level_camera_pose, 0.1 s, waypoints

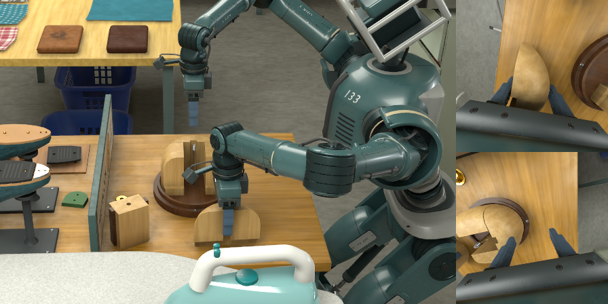R -64 893 1696, -1 100 0, -8 0 100, 69. L 22 984 1373, 0 100 0, -13 0 99, 65. Base. Camera 1039, 1 51 86, 100 -3 0
R484723674499600500492500600069 L505746593500600500487500599065 B500500500

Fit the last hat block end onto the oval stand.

R484726692499600500491500600069 L505746593501600500487500599018 B501500500
